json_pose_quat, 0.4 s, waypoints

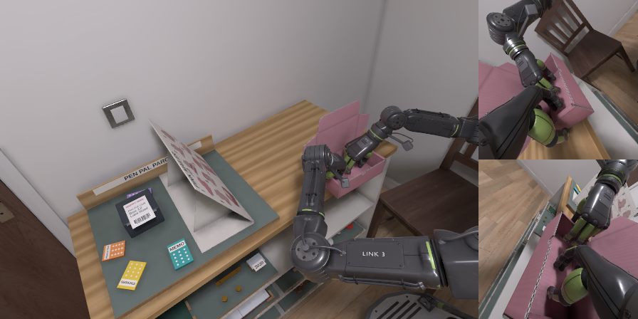R 517 -23 19, 17 -3 -98, 17 99 0, 40, tips 15 19 124, 24 74 125, 7 74 126, -10 40 66, -22 39 60. L 513 105 43, 26 -2 -97, -3 100 -3, 43, tips 15 -18 124, 24 -75 125, 6 -76 126, -10 -40 69, -21 -39 59. Base. Camera 29 669 785, 68 -32 -66, -51 -85 -12
{"right": {"position": [0.517, -0.023, 0.019], "rotation": [0.089, 0.086, 0.992, -0.009], "gripper": 0.040, "thumb": [0.015, 0.019, 0.124], "index": [0.024, 0.074, 0.125], "middle": [0.007, 0.074, 0.126], "ring": [-0.010, 0.040, 0.066], "little": [-0.022, 0.039, 0.060]}, "left": {"position": [0.513, 0.105, 0.043], "rotation": [0.130, -0.016, 0.991, -0.011], "gripper": 0.043, "thumb": [0.015, -0.018, 0.124], "index": [0.024, -0.075, 0.125], "middle": [0.006, -0.076, 0.126], "ring": [-0.010, -0.040, 0.069], "little": [-0.021, -0.039, 0.059]}, "base": [0.000, 0.000, 0.000]}

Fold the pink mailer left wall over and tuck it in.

{"right": {"position": [0.514, -0.024, 0.017], "rotation": [0.086, 0.081, 0.993, -0.019], "gripper": 0.044, "thumb": [0.015, 0.020, 0.124], "index": [0.026, 0.084, 0.126], "ring": [-0.010, 0.040, 0.067], "little": [-0.021, 0.039, 0.060]}, "left": {"position": [0.513, 0.105, 0.042], "rotation": [0.132, -0.021, 0.991, -0.012], "gripper": 0.030, "thumb": [0.015, -0.027, 0.124], "index": [0.024, -0.066, 0.125], "middle": [0.006, -0.066, 0.126], "ring": [-0.010, -0.041, 0.067], "little": [-0.022, -0.039, 0.059]}, "base": [0.000, 0.000, 0.001]}
